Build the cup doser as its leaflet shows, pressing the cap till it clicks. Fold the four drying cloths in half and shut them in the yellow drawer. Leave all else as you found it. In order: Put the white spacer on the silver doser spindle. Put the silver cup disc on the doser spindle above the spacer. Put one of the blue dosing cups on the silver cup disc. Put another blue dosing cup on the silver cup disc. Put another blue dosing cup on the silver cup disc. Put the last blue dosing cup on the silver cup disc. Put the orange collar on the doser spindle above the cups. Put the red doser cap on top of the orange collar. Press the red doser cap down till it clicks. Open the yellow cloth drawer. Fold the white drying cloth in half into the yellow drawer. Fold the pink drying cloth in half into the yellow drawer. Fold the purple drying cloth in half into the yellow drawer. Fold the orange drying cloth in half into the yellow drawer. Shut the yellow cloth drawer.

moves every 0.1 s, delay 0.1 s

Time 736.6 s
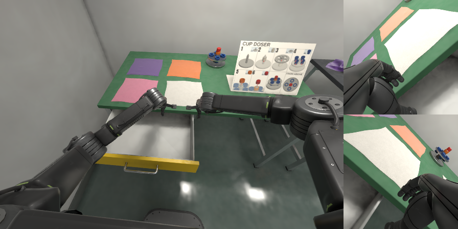C550 R536639371500600500507500600050t513508604i518571605m503571605r490571602l477573592e587564302 L488638375500600500492500400049t513492605i518430606m503429605r489429602l477427592e432602299 E505550

Le489479513
Le484468519
Le483461522
Le486458522
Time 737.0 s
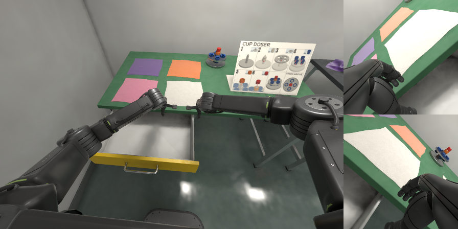C550 R536639371500600500507500600050t513508604i518571605m503571605r490571602l477573592e587564302 L489638375500600501492501400049t513492605i518430606m503429605r489429602l477427592e429597302 E505550

Le490456521
Le495455520
Le499454519
Le503454517
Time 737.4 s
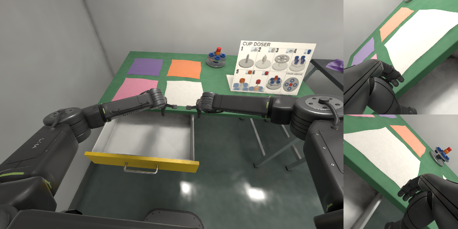C550 R536638371500600500507500600050t513508604i518571605m503571605r490571602l477573592e588564302 L489638375500600501492501400049t513492605i518430606m503429605r489429602l477427592e424583308 E505550

Le508455516
Le511455514
Le512466511
hold
